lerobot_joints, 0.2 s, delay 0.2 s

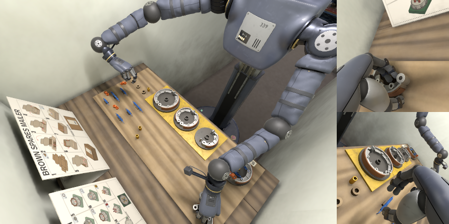R joints 65 48 -75 45 125 -98 -125, 524 -369 144, 1 24 -97, -44 87 21, 31, tips 15 24 124, 23 69 125, 6 70 126, -10 40 66, -22 39 59. L joints 33 17 -22 66 -4 -70 54, 657 311 34, 0 0 -100, -79 -61 0, 35, tips 15 -21 124, 24 -72 125, 6 -72 125, -10 -40 66, -21 -39 60. Torso joints 787. Base. Camera 806 240 800, -39 -40 -83, -75 66 3
{"right_j1.pos": 65.0, "right_j2.pos": 48.4, "right_j3.pos": -74.8, "right_j4.pos": 45.4, "right_j5.pos": 125.4, "right_j6.pos": -98.0, "right_j7.pos": -125.2, "right_grip.pos": 32, "right_thumb_x.pos": 14.6, "right_thumb_y.pos": 23.5, "right_thumb_z.pos": 124.0, "right_index_x.pos": 23.4, "right_index_y.pos": 69.2, "right_index_z.pos": 125.2, "right_middle_x.pos": 6.2, "right_middle_y.pos": 70.0, "right_middle_z.pos": 125.9, "right_ring_x.pos": -10.0, "right_ring_y.pos": 40.1, "right_ring_z.pos": 65.9, "right_little_x.pos": -21.5, "right_little_y.pos": 38.9, "right_little_z.pos": 59.4, "left_j1.pos": 33.2, "left_j2.pos": 16.8, "left_j3.pos": -21.6, "left_j4.pos": 65.6, "left_j5.pos": -3.7, "left_j6.pos": -69.5, "left_j7.pos": 53.9, "left_grip.pos": 37, "left_thumb_x.pos": 15.2, "left_thumb_y.pos": -21.5, "left_thumb_z.pos": 124.3, "left_index_x.pos": 24.2, "left_index_y.pos": -71.8, "left_index_z.pos": 125.2, "left_middle_x.pos": 6.1, "left_middle_y.pos": -72.1, "left_middle_z.pos": 125.3, "left_ring_x.pos": -9.8, "left_ring_y.pos": -40.0, "left_ring_z.pos": 66.3, "left_little_x.pos": -21.3, "left_little_y.pos": -38.6, "left_little_z.pos": 59.9, "t1.pos": 786.8, "forward.pos": 0.0, "left.pos": 0.0, "turn_left.pos": 0.0}

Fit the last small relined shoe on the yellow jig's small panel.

{"right_j1.pos": 65.0, "right_j2.pos": 48.3, "right_j3.pos": -74.8, "right_j4.pos": 45.4, "right_j5.pos": 125.4, "right_j6.pos": -98.0, "right_j7.pos": -125.2, "right_grip.pos": 33, "right_thumb_x.pos": 14.7, "right_thumb_y.pos": 23.0, "right_thumb_z.pos": 124.0, "right_index_x.pos": 23.4, "right_index_y.pos": 69.1, "right_index_z.pos": 125.3, "right_middle_x.pos": 6.2, "right_middle_y.pos": 70.1, "right_middle_z.pos": 125.8, "right_ring_x.pos": -10.1, "right_ring_y.pos": 40.2, "right_ring_z.pos": 65.6, "right_little_x.pos": -20.8, "right_little_y.pos": 38.8, "right_little_z.pos": 59.0, "left_j1.pos": 33.0, "left_j2.pos": 16.6, "left_j3.pos": -21.7, "left_j4.pos": 65.0, "left_j5.pos": -4.2, "left_j6.pos": -68.9, "left_j7.pos": 54.5, "left_grip.pos": 37, "left_thumb_x.pos": 15.6, "left_thumb_y.pos": -22.0, "left_thumb_z.pos": 124.3, "left_index_x.pos": 24.2, "left_index_y.pos": -72.3, "left_index_z.pos": 125.1, "left_middle_x.pos": 6.1, "left_middle_y.pos": -72.2, "left_middle_z.pos": 125.2, "left_ring_x.pos": -9.8, "left_ring_y.pos": -39.9, "left_ring_z.pos": 66.2, "left_little_x.pos": -21.1, "left_little_y.pos": -38.6, "left_little_z.pos": 60.0, "t1.pos": 786.8, "forward.pos": 0.0, "left.pos": 0.0, "turn_left.pos": 0.0}
